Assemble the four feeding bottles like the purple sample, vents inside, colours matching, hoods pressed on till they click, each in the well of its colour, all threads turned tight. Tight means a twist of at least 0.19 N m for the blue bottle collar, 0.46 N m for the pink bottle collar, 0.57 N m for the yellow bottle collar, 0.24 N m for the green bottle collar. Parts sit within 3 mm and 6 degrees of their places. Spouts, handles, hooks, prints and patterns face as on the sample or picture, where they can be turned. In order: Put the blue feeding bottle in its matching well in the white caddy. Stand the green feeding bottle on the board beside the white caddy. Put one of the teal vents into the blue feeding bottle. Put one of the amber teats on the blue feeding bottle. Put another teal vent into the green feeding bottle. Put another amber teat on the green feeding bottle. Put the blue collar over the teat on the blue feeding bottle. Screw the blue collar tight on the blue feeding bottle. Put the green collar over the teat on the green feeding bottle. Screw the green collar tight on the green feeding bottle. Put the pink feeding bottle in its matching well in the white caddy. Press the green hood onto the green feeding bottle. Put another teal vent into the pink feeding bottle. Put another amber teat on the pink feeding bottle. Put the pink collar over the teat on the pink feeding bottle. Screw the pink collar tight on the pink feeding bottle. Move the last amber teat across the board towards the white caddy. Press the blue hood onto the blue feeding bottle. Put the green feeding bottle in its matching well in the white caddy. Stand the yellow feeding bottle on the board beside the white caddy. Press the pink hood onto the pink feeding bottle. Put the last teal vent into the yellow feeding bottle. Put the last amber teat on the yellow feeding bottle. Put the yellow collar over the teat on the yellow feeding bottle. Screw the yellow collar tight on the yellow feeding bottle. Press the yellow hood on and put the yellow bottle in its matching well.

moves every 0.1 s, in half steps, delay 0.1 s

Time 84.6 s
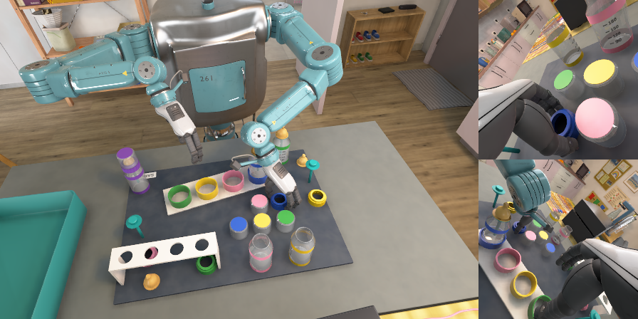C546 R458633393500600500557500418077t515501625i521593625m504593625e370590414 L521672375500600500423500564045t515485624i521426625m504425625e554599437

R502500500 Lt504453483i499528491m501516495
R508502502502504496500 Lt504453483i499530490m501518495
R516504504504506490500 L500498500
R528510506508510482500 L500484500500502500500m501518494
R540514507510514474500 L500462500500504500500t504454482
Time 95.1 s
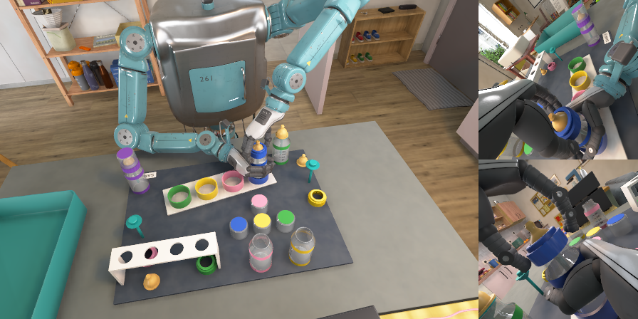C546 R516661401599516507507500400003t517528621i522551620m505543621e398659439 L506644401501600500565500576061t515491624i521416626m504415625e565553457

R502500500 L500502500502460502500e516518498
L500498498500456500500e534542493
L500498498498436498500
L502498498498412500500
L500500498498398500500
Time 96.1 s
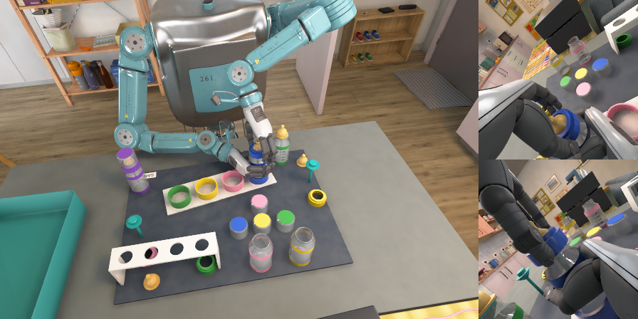C546 R517661401599516507507500400003t517528621i522551620m505543621e398659439 L506645400499600500438500578061t515491624i521416626m504415625e553565443

hold
hold
hold
Lt500495500i500504500m500505500
hold
Lt500495500i500504500m500505500
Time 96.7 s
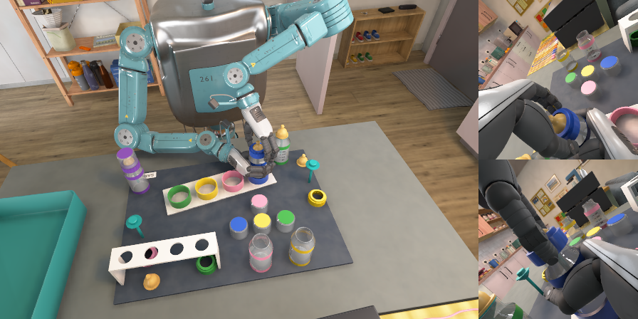C546 R516661401599516507507500400003t517528621i522551620m505543621e398659439 L506645401500600500436500577057t515489624i521417626m504418625e553566442

Lt500501500i500505500m500505500
Lt500501500i500505500m500505500
Li500505500m500505500
Li500506500m500505500
Li500506500m500505500
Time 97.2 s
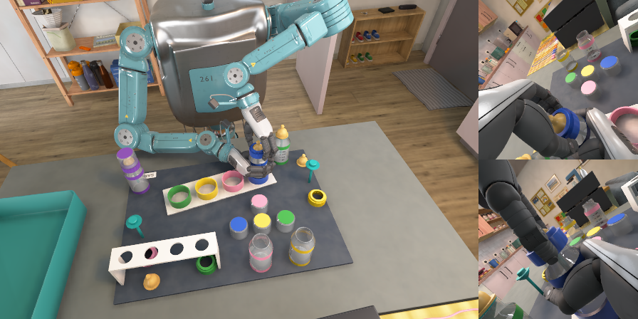C546 R517661401599516507507500400003t517528621i522551620m505543621e398659439 L506645401500600500436500577050t515489624i521424626m504425625e553566442

Li500503500m500505500
Li500500499m500502500
Lt501485499i500509498m500504499
Rt503534486 Lt502470495i500519495m500508497
Lt503458489i499526492m501513495
Lt503460489i499526492
L500500500500520500500t503459488i499527491m501514495
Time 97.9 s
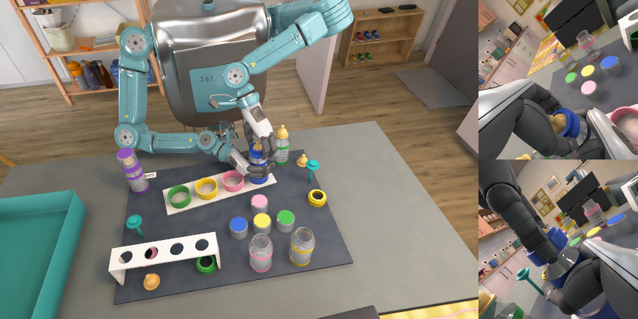C546 R516661401599516506507500400003t517529621i522551620m505543621e398659439 L506645401500600500436500577044t515487624i520428625m504429625e553566442

L498500498500558500500
L498500498500590500500e571496537
L500500500500604502500
L498500502500606502500e581506551
L500500502500606500500
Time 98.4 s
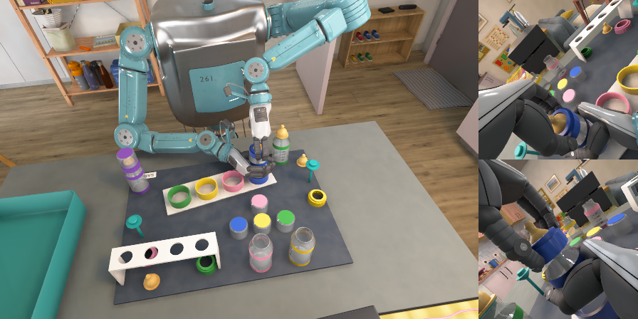C546 R517661401599516507507500400003t516529621i522551620m505543621e398659439 L506645400500600500505500600043t515486624i521428625m504429625e570567451

L500500502500598500500e539492537
L500502502502580500500
L500500500502566500500
L500500500500560502500e516518506
L500500498500560502500e532560499
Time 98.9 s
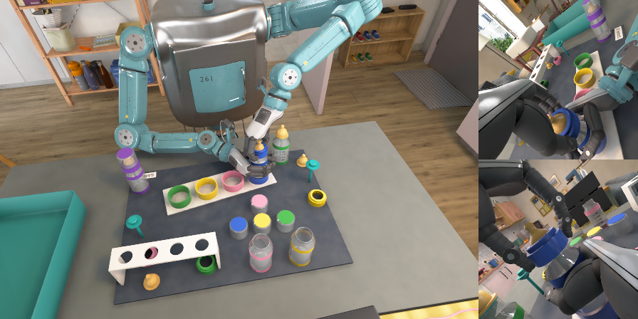C546 R517661401599516506506500400003t516529621i522551620m505543621e398659439 L506645401500600499569500572043t515486624i521428625m504429625e576566456

L500500500502562500500e536596493
L502500500502564500500e526604490
L502500502502576500500e506606480
L502500500502592500500
L502502502502602500500
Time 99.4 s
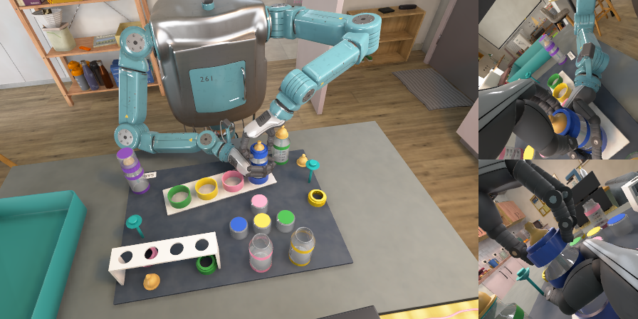C546 R517661401598516507507500400003t516529621i522551620m505543621e398659438 L506645401500600499599500515043t516486624i521427625m504429625e580591452

L502500500502606500500
L502500500502606498500
L502500500502606498500e411506444
L504500500502606498500e403488448
L504500500500606498500
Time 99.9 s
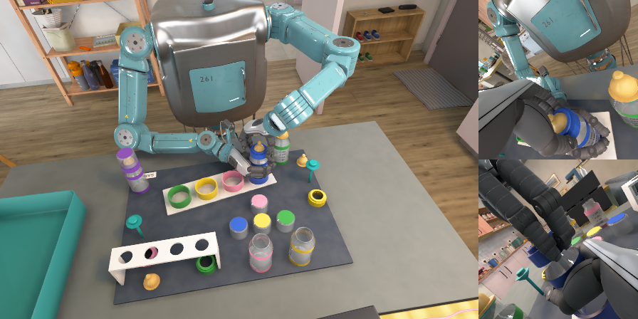C546 R517661401598516507507501400003t517529621i522551620m505543621e398659438 L506645401499600500570500428043t516486624i521427625m504429625e560595439

L504500500500606498500
L502500500500606498500e409482470
L502500498500606498500e420468479
L502500498500606496500e434462489
L502498498500580496500e454468495
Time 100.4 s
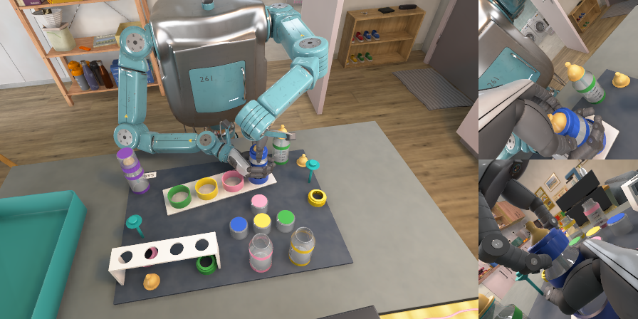C546 R517661401598516507507501400003t517529621i522551620m505543621e398658438 L506645401499600499482499402043t514486624i521427625m504428625e539590433

L502498498502540498500
hold
hold
hold
Lt503472494i500520495m500511497
Lt501492499i500506499m500503499
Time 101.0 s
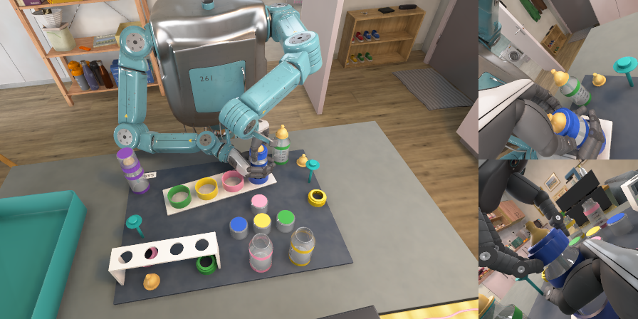C546 R517661401598516507507501400003t517529621i522551620m505542621e398658438 L507645401499600500465500406044t513486624i521426626m504428626e537588433

Lt500501500i500499500m500499500
Lt500501500i499499500
Lt500502500i500499500m500499500
Lt500502500i500499500m500499500
Lt501505500i500495500m501494500
Rt503534486i498486495m500495498 Lt501505500i500490499m501489499
